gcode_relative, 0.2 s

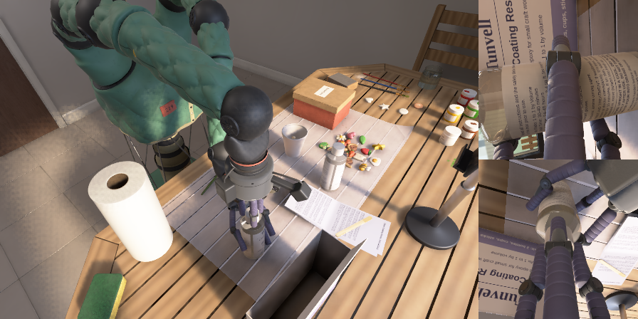R 734 -241 151, 0 0 -100, -76 65 0, 28. L 755 -241 68, 86 -44 -26, -43 -34 -84, 69. Camera 956 -482 624, -51 50 -70, 75 66 -6

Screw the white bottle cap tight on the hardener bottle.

T1 G91 G1 X0.0 Y0.0 Z0.0 A0.0 B0.0 C0.0 S45.7
T2 G91 G1 X0.0 Y0.0 Z0.0 A0.0 B0.0 C0.0 S59.4
